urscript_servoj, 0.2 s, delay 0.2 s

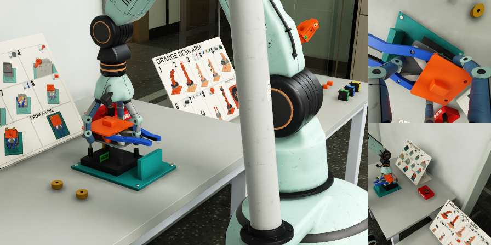R joints -3 12 120 -1 39 4, 387 18 937, 0 0 -100, 100 -1 0, 106, tips 0 -61 147, 53 30 147, -53 30 147. Torso joints 252. Base. Camera -450 970 1443, 52 -78 -35, -83 -56 1
servoj([-0.0456, 0.2105, 2.0896, -0.0157, 0.6816, 0.0624])
rq_move(66)
set_thumb([0.000, -0.061, 0.147])
set_index([0.053, 0.030, 0.147])
set_middle([-0.053, 0.030, 0.147])
set_torso([0.252])
set_base([0.000, 0.000, 0.0000])

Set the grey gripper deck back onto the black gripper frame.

servoj([-0.0454, 0.2294, 2.0965, -0.0160, 0.6559, 0.0627])
rq_move(92)
set_thumb([0.000, -0.050, 0.148])
set_index([0.032, 0.022, 0.146])
set_middle([-0.032, 0.022, 0.146])
set_base([0.000, 0.000, 0.0001])
